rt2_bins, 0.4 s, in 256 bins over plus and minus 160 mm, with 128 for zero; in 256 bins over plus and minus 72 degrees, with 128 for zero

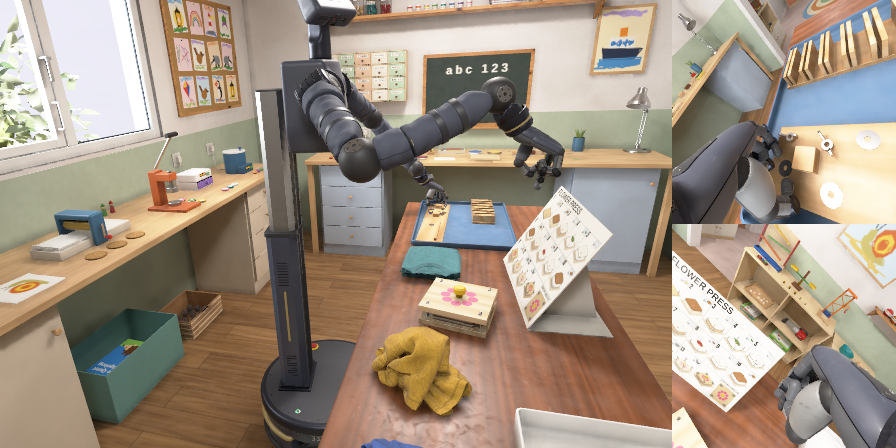R 576 -446 375, 0 -1 -100, 100 0 0, 0, tips 21 44 80, 17 48 125, 6 43 74, -10 40 66, -22 39 60. L 492 564 6, 0 0 -100, -91 -42 0, 18, tips 17 -24 106, 17 -70 107, 6 -44 74, -10 -40 67, -22 -39 60. Base. Camera 231 -1394 629, -11 94 -34, 99 10 -5

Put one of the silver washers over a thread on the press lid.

0 128 128 128 128 128 128 255 128 128 128 128 128 128 128 128 128 128 128 128 128 128 128 128 128 128 128 128 128 226 129 124 128 128 132 129 128 128 128 128 128 128 128 128 128 128 128 128
